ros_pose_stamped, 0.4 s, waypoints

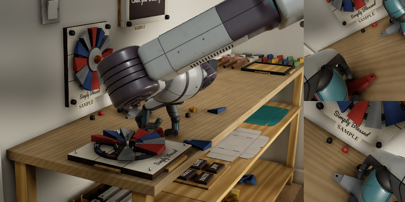R 803 1 0, -2 1 -100, 97 22 -2, 28, tips 24 25 133, 25 92 135, 9 55 93. L 593 123 2, 4 4 -100, -82 -57 -6, 28, tips 24 -25 134, 25 -91 135, 8 -54 93. Base. Camera -402 1255 531, 65 -72 -27, -74 -67 2
right_pose: {position: {x: 0.8028, y: 0.0015, z: 0.0002}, orientation: {x: -0.623, y: -0.782, z: 0.005, w: 0.010}}
right_gripper: {position: 0.0278}
right_thumb: {thumb_x: 0.0241, thumb_y: 0.0248, thumb_z: 0.1334}
right_index: {index_x: 0.0249, index_y: 0.0916, index_z: 0.1347}
right_middle: {middle_x: 0.0088, middle_y: 0.0546, middle_z: 0.0925}
left_pose: {position: {x: 0.5931, y: 0.1226, z: 0.0025}, orientation: {x: -0.885, y: 0.464, z: -0.011, w: 0.026}}
left_gripper: {position: 0.0277}
left_thumb: {thumb_x: 0.0242, thumb_y: -0.0247, thumb_z: 0.1335}
left_index: {index_x: 0.0246, index_y: -0.0915, index_z: 0.1353}
left_middle: {middle_x: 0.0083, middle_y: -0.0542, middle_z: 0.0933}
base: {forward: 0.0000, left: 0.0000, turn_left: 0.000}

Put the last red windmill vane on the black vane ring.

right_pose: {position: {x: 0.8024, y: 0.0016, z: -0.0001}, orientation: {x: -0.623, y: -0.782, z: 0.005, w: 0.011}}
right_gripper: {position: 0.0192}
right_thumb: {thumb_x: 0.0241, thumb_y: 0.0312, thumb_z: 0.1334}
right_index: {index_x: 0.0249, index_y: 0.0854, index_z: 0.1348}
right_middle: {middle_x: 0.0080, middle_y: 0.0545, middle_z: 0.0921}
left_pose: {position: {x: 0.5928, y: 0.1229, z: 0.0023}, orientation: {x: -0.885, y: 0.464, z: -0.011, w: 0.026}}
left_gripper: {position: 0.0189}
left_thumb: {thumb_x: 0.0243, thumb_y: -0.0311, thumb_z: 0.1336}
left_index: {index_x: 0.0258, index_y: -0.0849, index_z: 0.1353}
left_middle: {middle_x: 0.0080, middle_y: -0.0541, middle_z: 0.0932}
base: {forward: 0.0000, left: 0.0001, turn_left: 0.000}
